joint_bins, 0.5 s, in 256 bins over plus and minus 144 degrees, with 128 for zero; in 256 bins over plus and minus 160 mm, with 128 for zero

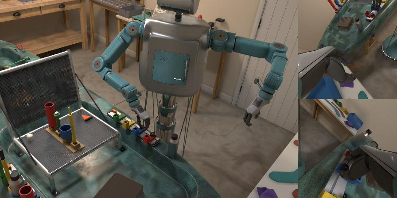R joints 16 40 -55 113 36 -50 -3, 318 -102 32, 0 0 -100, 53 85 0, 24, tips 16 26 124, 25 64 125, 7 66 126. L joints 54 88 -58 104 96 -68 -26, 364 458 248, -24 20 -95, -73 61 31, 40, tips 15 -19 124, 24 -74 125, 6 -74 126. Torso joints 467. Base. Camera 1553 144 1066, -82 -15 -55, -22 97 6

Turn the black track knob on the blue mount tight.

147 122 116 109 168 111 66 80 128 127 128 127 132 128 128 130 127 128 128 128 128 128 128 128 106 128 128 128 128 128 128 128 128 128 128 128 128 128
